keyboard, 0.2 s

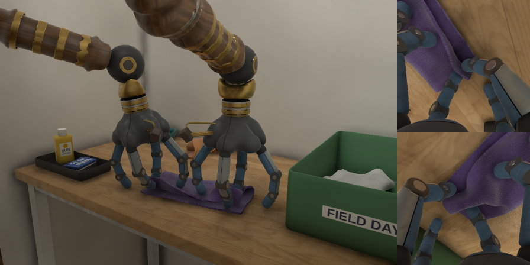R 76 314 682, -1 100 -1, 42 1 91, 28, tips 0 -31 180, 75 0 179, 0 17 179, -75 0 179. L -112 311 750, 16 98 6, -29 11 -95, 2, tips 0 9 178, 70 0 179, -1 -13 179, -70 0 179. Base. Camera 339, 0 25 97, 100 0 0

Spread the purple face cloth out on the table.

R> z5 thumb 0 -3 -1 L> z9 thumb 0 13 6 middle 0 -12 5
